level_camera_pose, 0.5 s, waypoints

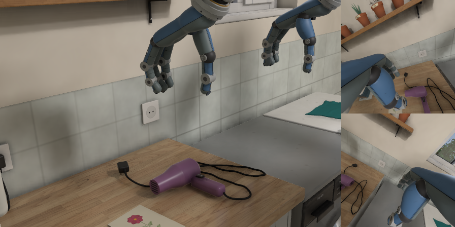R 381 239 1220, -8 100 -1, -67 -4 75, 119, tips 27 3 198, 37 147 200, 7 149 200, -22 150 194. L 28 230 952, 3 99 11, 86 3 -51, 90, tips 27 -16 198, 37 -132 200, 7 -133 200, -22 -133 194. Camera 1493, -1 31 95, 100 5 0
R595560555492600499433496575119t500500500i500500500m500500500r500500500 L507558488503599511586503449090t500500500i500500500m500500500r500500500

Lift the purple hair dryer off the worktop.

R562564538482598498434490575122t500498500i500502500 L485557496500597523597506475079t500491500i500505500m500505500r500503500
